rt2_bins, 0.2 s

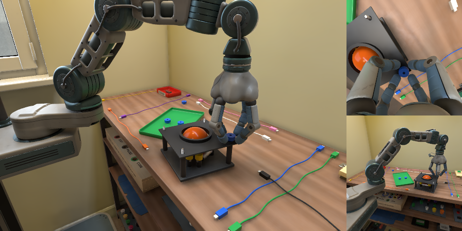R 466 -475 98, 0 0 -100, 5 -100 0, 32, tips 0 -26 157, 25 0 157, 0 25 157, -25 0 157. Base. Camera 95 -787 345, 50 78 -38, 83 -55 -3

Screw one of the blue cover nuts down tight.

0 128 128 128 127 128 213 204 128 128 128 128 128 128 128 128 128 128 128 128 128 128 128
